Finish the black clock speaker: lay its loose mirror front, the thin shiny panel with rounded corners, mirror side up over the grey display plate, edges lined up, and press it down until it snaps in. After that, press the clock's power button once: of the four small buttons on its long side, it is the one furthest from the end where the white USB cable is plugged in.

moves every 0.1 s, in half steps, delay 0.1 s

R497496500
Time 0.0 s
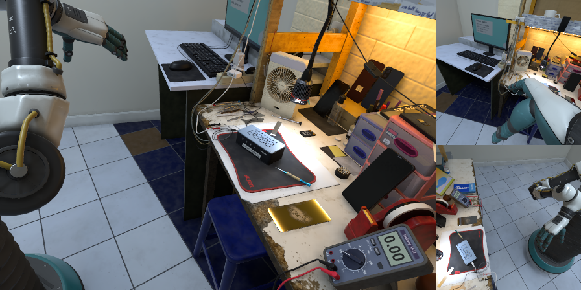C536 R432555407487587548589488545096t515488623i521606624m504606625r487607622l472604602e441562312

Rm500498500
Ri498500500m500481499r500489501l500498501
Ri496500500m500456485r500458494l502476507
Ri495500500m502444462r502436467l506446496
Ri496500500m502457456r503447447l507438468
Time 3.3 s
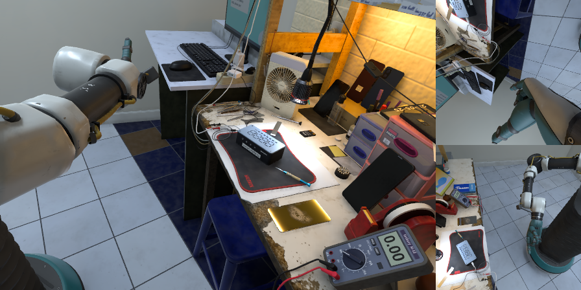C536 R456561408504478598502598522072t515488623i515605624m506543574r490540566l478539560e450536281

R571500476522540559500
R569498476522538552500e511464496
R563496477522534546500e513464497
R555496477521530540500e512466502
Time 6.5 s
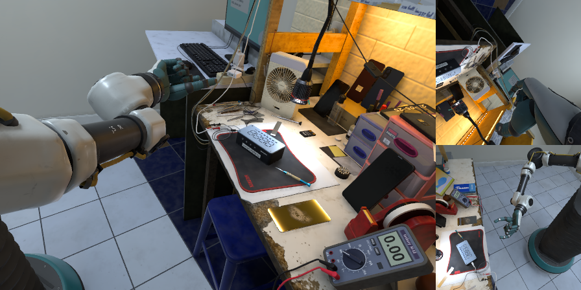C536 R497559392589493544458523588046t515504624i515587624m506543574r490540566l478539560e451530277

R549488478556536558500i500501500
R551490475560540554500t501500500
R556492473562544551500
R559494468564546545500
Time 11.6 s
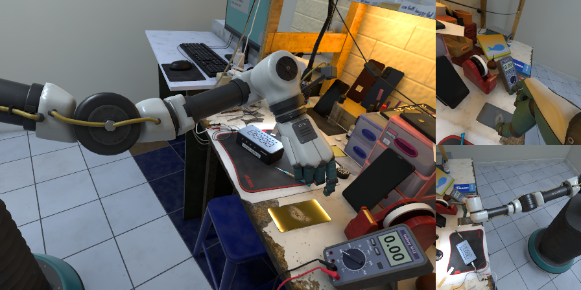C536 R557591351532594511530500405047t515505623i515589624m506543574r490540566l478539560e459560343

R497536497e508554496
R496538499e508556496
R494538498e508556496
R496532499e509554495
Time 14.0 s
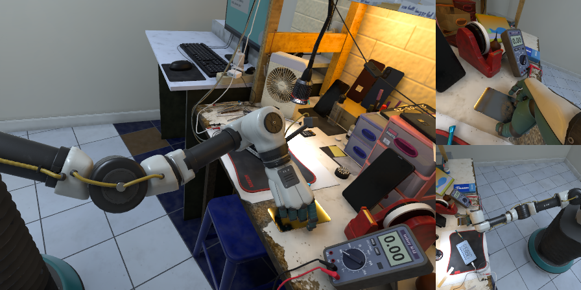C536 R557617351533594511530501405047t515505623i515589624m506543574r490540566l478539560e460589338

hold
R497506500
Rt496500500
Rt496500499
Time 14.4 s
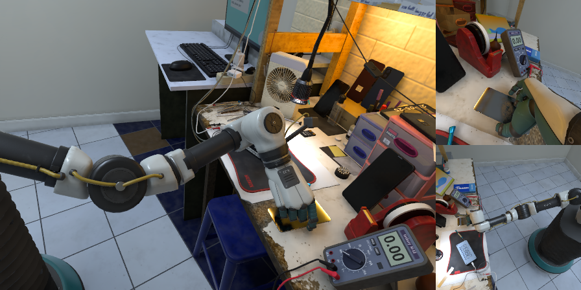C536 R558617351533594511530501405047t514504623i515589624m506543574r490540566l478539560e460589338

Rt500503495i500495492
R496510499t500505493
R496512499
R497510497t500507491i500496492
R495510496t500507491i501495492
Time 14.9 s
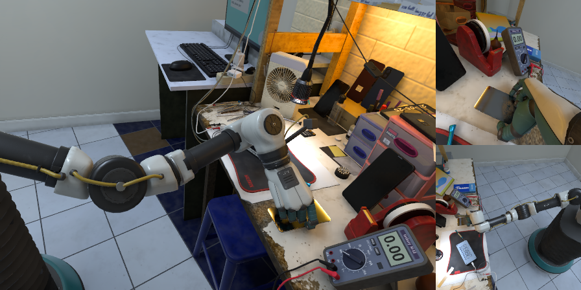C536 R558618351532594512530501405041t516508617i515584616m506543574r490540566l478539560e460589339

R495508496t500506492i501495493
Rt498503500i500496501
Rt498507501i501489501m500500498r500500498l501500498
Rt499512501i502483500m500500497r500500497
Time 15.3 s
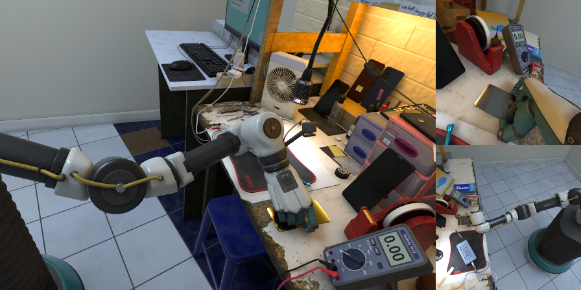C536 R557620351532594511530501405037t517512610i515584610m506543574r490540566l478539560e460590338

Rt499516498i502483497l501500497
Ri502483496m500500497r500500497l501500497
R497500500t499517497m500500497r500500497
R496484505500496500500m500500497l501500498
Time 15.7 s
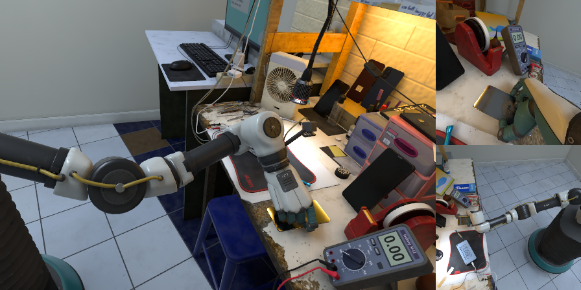C536 R557620351533594511530501405037t517511612i515583612m506544571r490540563l479539557e460590338

R494464511500494500500m501500497r500500497l500500498
R490436518500490500500
R489420527500486500500m500500497r500501497l500500498
R485416544500480500500
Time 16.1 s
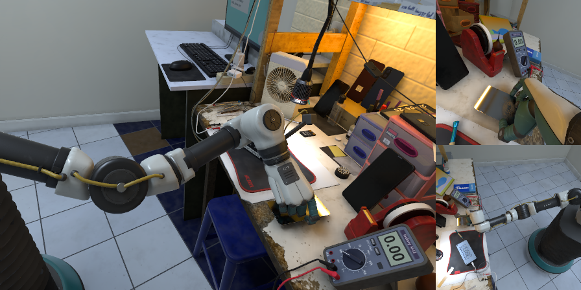C536 R557614353532594512534501406037t516511612i515582612m507544567r490540559l479539554e461589338

R482420560500478500500m500500497r500501498l500501498
R483444553500470500500
R488470534500464500500
R492486519500460500500m500501499r500501499l500501499
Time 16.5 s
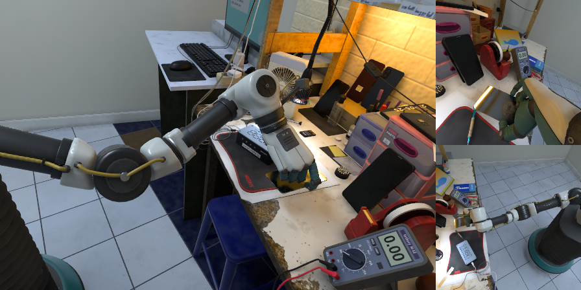C536 R554599364529594517549501413037t516511612i515582612m507544564r490541557l478540552e461586342

R492488519501460498500
R491488524501460498500
R491488526500460500500r499502499l500501499
R492490529500458500500
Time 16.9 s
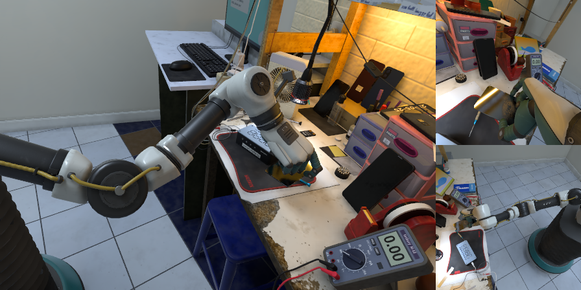C536 R553598368524594524571500429037t516511612i515582612m507545563r490541556l478541551e461588334

R490492531502460501500
R490494531502460501500
R489494535500460500500
R488496537501460498500
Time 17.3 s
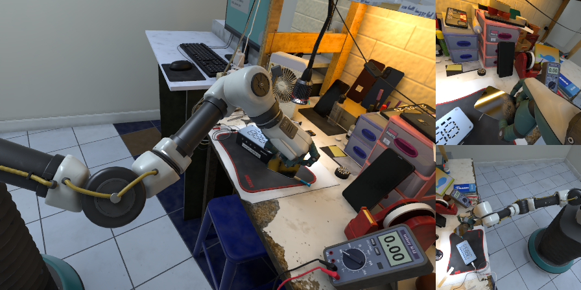C536 R551597375515594530588501452037t516511612i515582612m507545563r490543555l478542550e462587329

R490494538501460498500
R490494538500458500500
R490496538500460500500
R490496538502460501500
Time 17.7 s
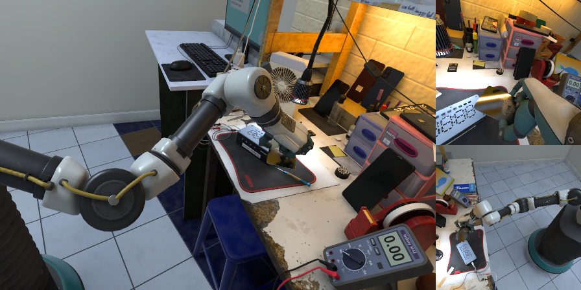C536 R549597383506594533598501479037t516511612i515582612m507545563r489543555l478542550e463586327

R488496537502460501500
R489494535501460498500
R489496532501460498500
R492496529500460500500
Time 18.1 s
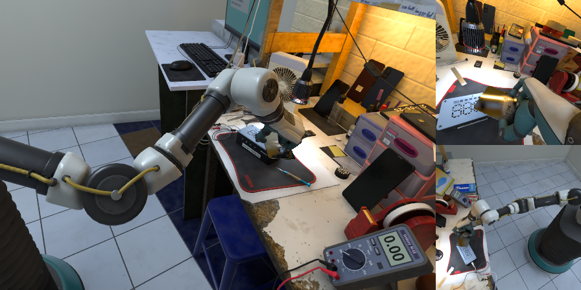C536 R547597391497594534600501507037t516511612i515582612m507545563r489543555l478542550e463585329

R493496528500460500500
R493498525500460500500
R491498524501458498500
R492498522501460498500
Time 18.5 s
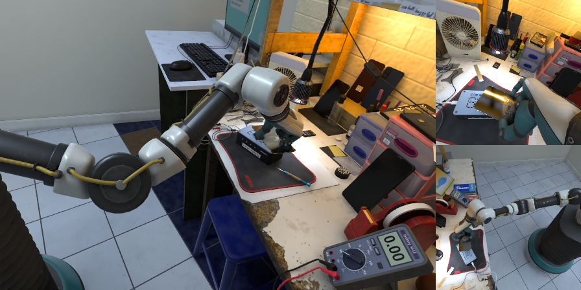C536 R545597396487594531594501535037t516511612i515582612m507545563r489543555l478542550e464583334

R493500525500462500500
R487508541500470500500
R482518557500480500500
R483524553500486500500
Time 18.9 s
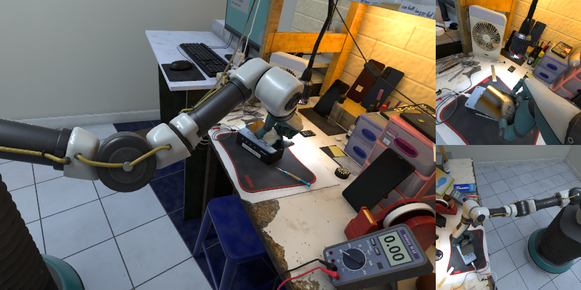C536 R544598402479594527582501558037t516511612i515582612m507545563r489543555l478542550e465578343

R488520534500488500500
R493512515
R495502503501498498500
hold
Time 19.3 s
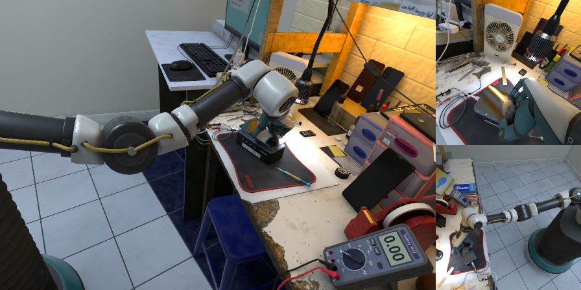C536 R542603411477594525576502565037t516511612i515582612m507545563r489543555l478542550e463576351

hold
Rt501517497
hold
hold
R497496497
